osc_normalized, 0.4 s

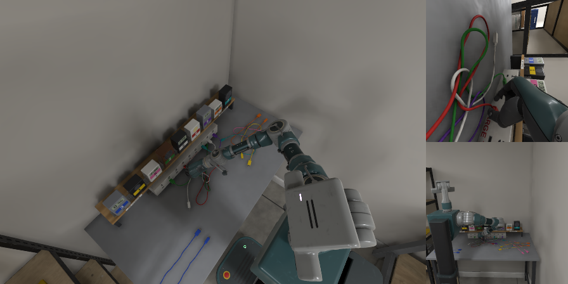R 602 -129 34, 71 1 -70, -1 100 0, 11, tips 19 29 124, 15 65 126, 7 45 63, -10 43 56, -22 42 51. Base. Camera 173 202 1119, 34 -43 -83, -79 -62 0

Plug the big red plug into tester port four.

[0.001, 0.005, 0.000, 0.000, 0.000, 0.000, 0.90, -0.029, 0.013, 0.007, 0.004, -0.044, 0.000, -0.006, -0.007, 0.065, 0.001, -0.016, 0.058, 0.002, -0.009, 0.053, 0.000, 0.000, 0.000]
